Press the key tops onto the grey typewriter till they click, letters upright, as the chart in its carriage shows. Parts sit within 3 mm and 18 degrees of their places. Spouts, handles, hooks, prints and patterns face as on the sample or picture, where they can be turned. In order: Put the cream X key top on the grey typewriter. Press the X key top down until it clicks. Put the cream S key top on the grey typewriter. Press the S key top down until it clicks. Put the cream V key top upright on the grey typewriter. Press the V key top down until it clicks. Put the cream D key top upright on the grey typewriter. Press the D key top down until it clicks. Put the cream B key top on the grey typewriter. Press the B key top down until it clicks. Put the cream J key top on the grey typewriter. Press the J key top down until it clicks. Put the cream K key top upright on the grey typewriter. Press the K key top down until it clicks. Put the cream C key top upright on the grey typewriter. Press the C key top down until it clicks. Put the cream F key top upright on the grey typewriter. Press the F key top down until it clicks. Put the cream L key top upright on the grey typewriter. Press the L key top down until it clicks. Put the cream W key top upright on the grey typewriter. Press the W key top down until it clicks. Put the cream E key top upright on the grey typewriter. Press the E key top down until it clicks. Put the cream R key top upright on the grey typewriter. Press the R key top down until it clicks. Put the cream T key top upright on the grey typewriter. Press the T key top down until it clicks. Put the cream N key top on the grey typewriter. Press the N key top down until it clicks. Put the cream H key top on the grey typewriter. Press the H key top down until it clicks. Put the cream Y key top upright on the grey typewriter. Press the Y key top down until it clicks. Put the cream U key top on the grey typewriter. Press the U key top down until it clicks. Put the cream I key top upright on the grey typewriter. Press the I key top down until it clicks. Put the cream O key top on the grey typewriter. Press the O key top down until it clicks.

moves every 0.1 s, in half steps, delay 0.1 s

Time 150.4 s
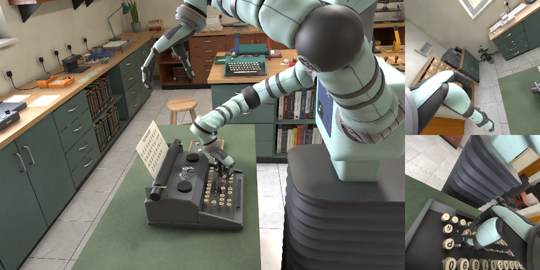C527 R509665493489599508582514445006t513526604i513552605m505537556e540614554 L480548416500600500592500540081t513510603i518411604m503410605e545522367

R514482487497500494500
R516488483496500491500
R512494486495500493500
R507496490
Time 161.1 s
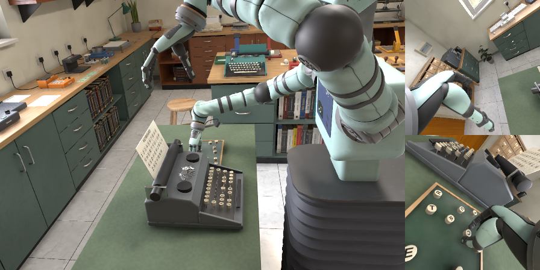C527 R481679551500600500456500410011t513522605i513556605m505536563e559618573 L480548416500600500592500540081t513510603i518411604m503410605e545522367

hold
Rt500503500i499499500
Rt500506500i500497500
hold
Rt500505500i500496500
Rt500505500i500496500
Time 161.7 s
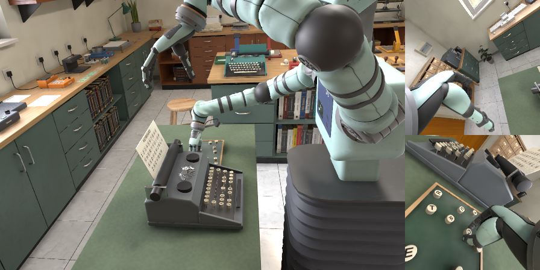C527 R481679551500600500456500410005t513528605i513554605m505536563e559617573 L480548416500600500592500540081t513510603i518411604m503410605e545522367

Rt500503500i500498500
Rt500504499i500497499m500500499
Rt501505498i501495499m500500497
Rt501507498i501494498
Rm500500497
Rt500506498m500500497
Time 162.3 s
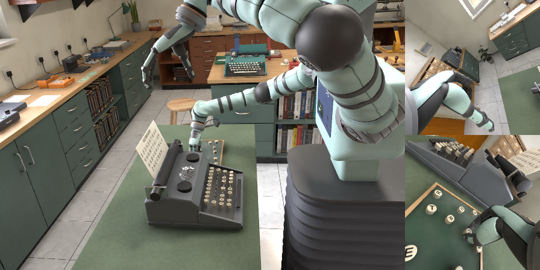C527 R481679551500600500456500410002t513530605i513552605m505536560e559617573 L480548416500600500592500540081t513510603i518411604m503410605e545522367

hold
hold
R504478497m500500498
R508458493500498500500
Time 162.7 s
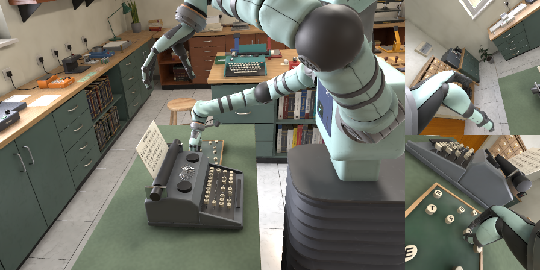C527 R481677551500600500456500410002t513530604i513552605m505536557e559617574 L480548416500600500592500540081t513510603i518411604m503410605e545522367

R534450475502486501500
R561452453503474504500
R578458437503466504500
R589464429502460501500
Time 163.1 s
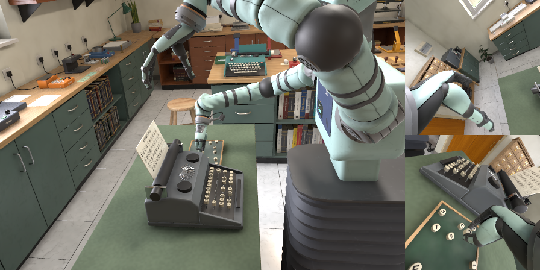C527 R489669544498600502468501405002t512530604i513552605m505536556e564614579 L480548416500600500592500540081t513510603i518411604m503410605e545522367

R593468427503458499500
R588470422504456500500
R574476410504454500500
R556482398503454499500
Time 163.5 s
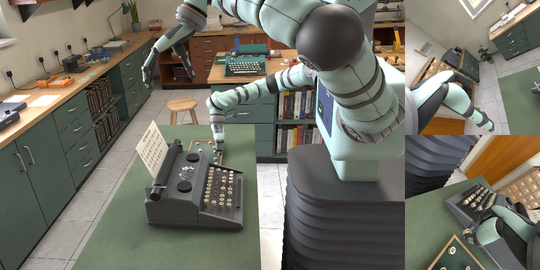C527 R508662528495600505499505400002t512530604i513552605m505536556e571612584 L480548416500600500592500540081t513510603i518411604m503410605e545522367

R530490387503456499500
R509496380504458500500
R501498378507458499500
R498500379507458499500
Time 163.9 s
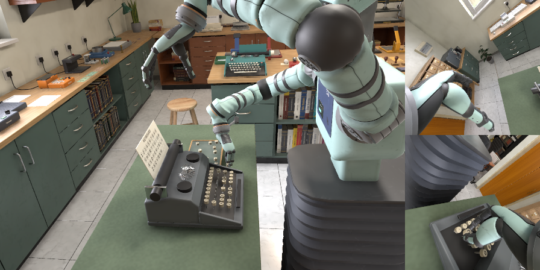C527 R513661500493599508536509407002t512530604i513552605m505536556e554615570 L480548416500600500592500540081t513510603i518411604m503410605e545522367

R497500381504458500500
R500500385504460500500
R501500399504466500500
R500504419504472502500
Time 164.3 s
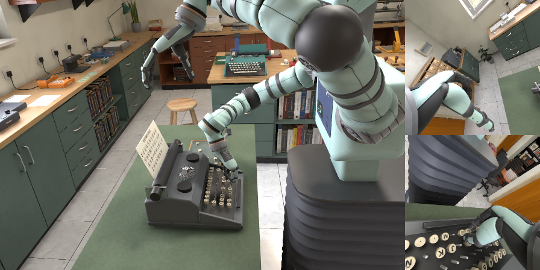C527 R512662475492599510562513422002t512530604i513552605m505536556e538615548 L480548416500600500592500540081t513510603i518411604m503410605e545522367

R501512451502482501500
R502518479500492500500
R503512495
Re505510494
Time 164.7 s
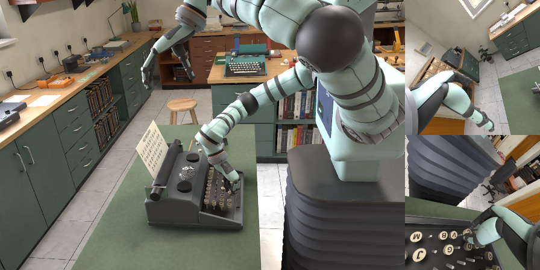C527 R512666468491599510568514428002t512530604i513552605m505536556e536616539 L480548416500600500592500540081t513510603i518411604m503410605e545522367

R501498503
hold
hold
hold
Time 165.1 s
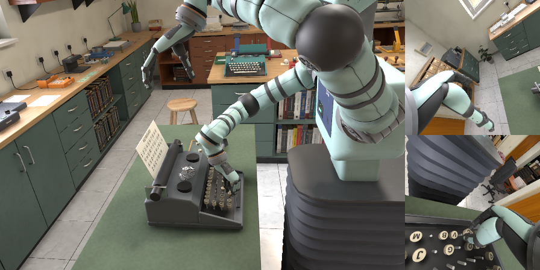C527 R512666468491599510568514428002t512530604i513552605m505536556e537617539 L480548416500600500592500540081t513510603i518411604m503410605e545522367

Rt502506499m500501500
hold
R503498504
R504498505
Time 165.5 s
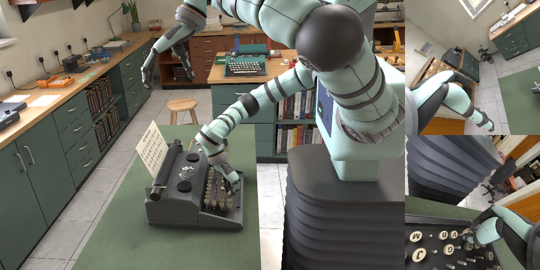C527 R512666468491599510568514428003t514530605i513552605m505537556e537617539 L480548416500600500592500540081t513510603i518411604m503410605e545522367

hold
hold
hold
R501504503
R498512504
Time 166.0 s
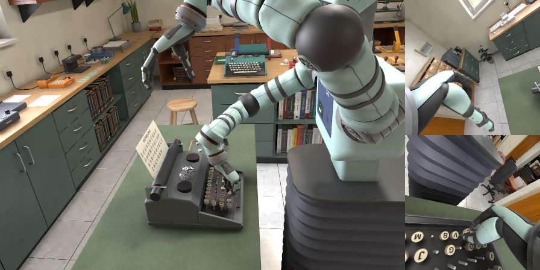C527 R512666468491599510568514428002t514530605i513552605m505537556e537617540 L480548416500600500592500540081t513510603i518411604m503410605e545522367

R499512502
R502508501
hold
hold
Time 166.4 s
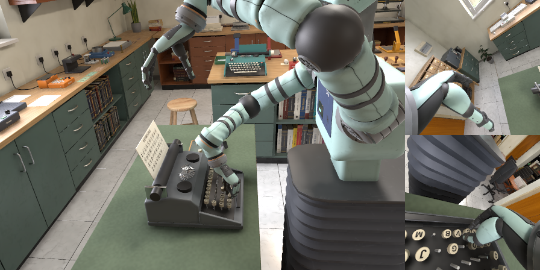C527 R512669468491599510568514428002t514530605i513552605m505537556e538618539 L480548416500600500592500540081t513510603i518411604m503410605e545522367

Rt499506498
hold
hold
Rt500503499i500497499
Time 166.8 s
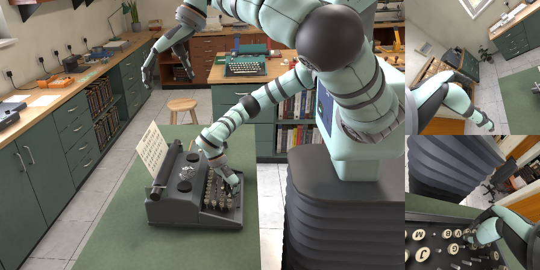C527 R512669468491599510568514428002t513530605i513553605m505537556e538618539 L480548416500600500592500540081t513510603i518411604m503410605e545522367

Rt501500500i500499500
Rt501499500i500501500
Rt501498500i500502500
Rt500498500i500502500
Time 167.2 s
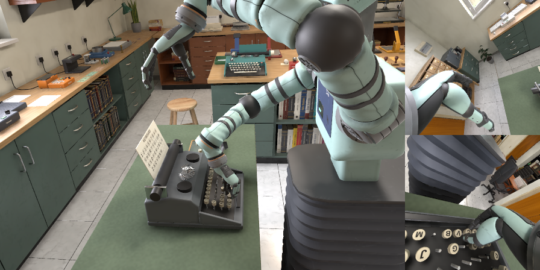C527 R512669468491599510568514428005t513528605i513554605m505537556e538618539 L480548416500600500592500540081t513510603i518411604m503410605e545522367

Rt500497500i500503500
R502498501t500495500m500500501
Ri500501500m500500502
Ri500499500
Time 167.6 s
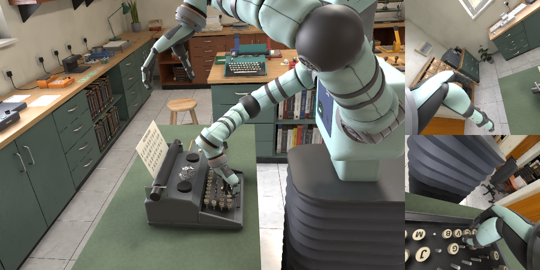C527 R512669468491599510568514428009t513525605i513556605m505537556e538618539 L480548416500600500592500540081t513510603i518411604m503410605e545522367

Rm500500502
R504490500m500500502
R506476497498500499500
R508476489496500495500m500500502
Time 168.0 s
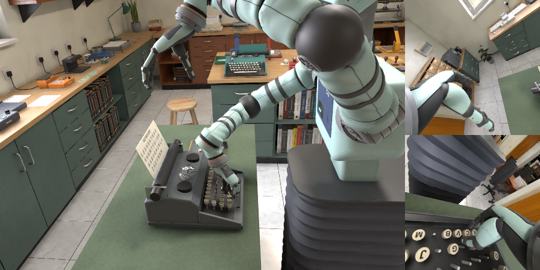C527 R512668468491599510568514428011t513523605i513556605m505537559e537618539 L480548416500600500592500540081t513510603i518411604m503410605e545522367

R510488481492500494500m500500502
R510498481492500494500
Rm500500502
R505498498
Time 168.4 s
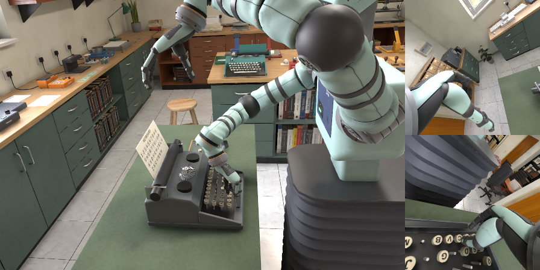C527 R514666464495600505569507428011t513523605i513556605m505537561e537618537 L480548416500600500592500540081t513510603i518411604m503410605e545522367

hold
hold
hold
R506504505
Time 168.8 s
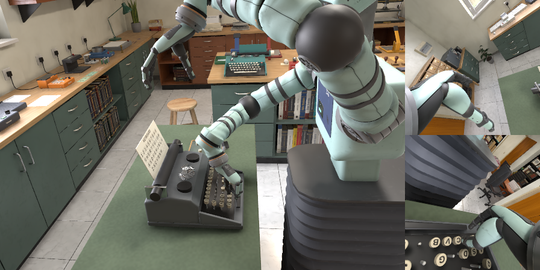C527 R514666464495600505569507428011t513523605i513556605m505537562e537618538 L480548416500600500592500540081t513510603i518411604m503410605e545522367

R509512509
R508516506
R505516503
R502518501
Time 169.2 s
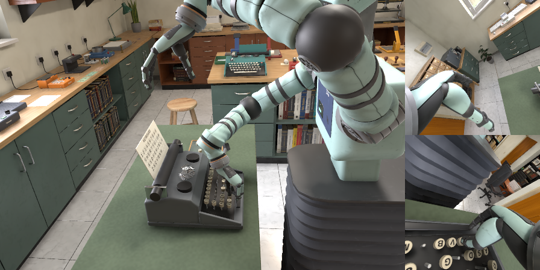C527 R515668465495600505568507427012t513522605i513556605m505537562e538620538 L480548416500600500592500540081t513510603i518411604m503410605e545522367

R502522501
Rt499502500
hold
hold
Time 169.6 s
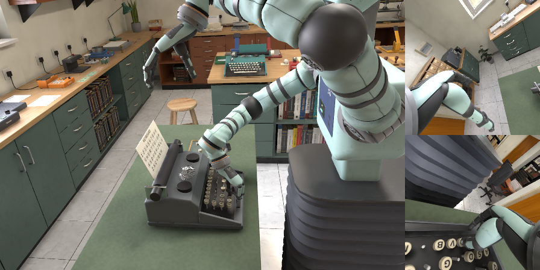C527 R515669465493600506568509428013t513521604i513556605m505537562e538620538 L481548416500600500592500540081t513510603i518411604m503410605e545522367

Rt499503500
R501518503t499503500
R501504503t499504500
R502484505497502496500
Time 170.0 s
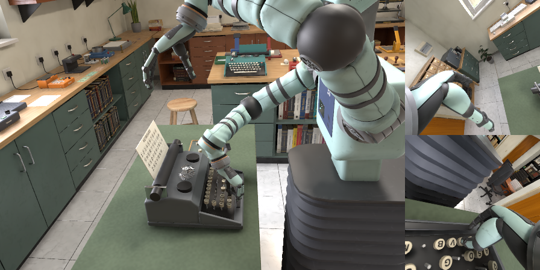C527 R515669465493600506568509428012t513522604i513556605m505537562e538620538 L480548416500600500592500540081t513510603i518411604m503410605e545522367

R502458522496512498500
R501440546496526500500t500499500
R504456579496544500500
R504478604494560499500
